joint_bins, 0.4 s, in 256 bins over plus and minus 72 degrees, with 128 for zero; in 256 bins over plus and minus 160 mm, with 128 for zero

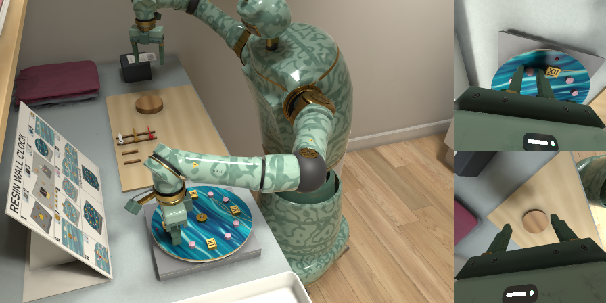R joints 145 62 -102 108 -115 129 -66, 502 -320 164, 1 0 -100, -92 40 -1, 80. L joints 130 63 -104 85 138 -117 60, 580 432 69, -2 0 -100, 0 -100 0, 27. Torso joints 128. Base. Camera 675 1110 820, -25 -76 -60, -95 31 1

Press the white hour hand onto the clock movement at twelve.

128 128 128 128 128 128 128 185 134 120 130 128 139 118 130 72 128 128 128 128
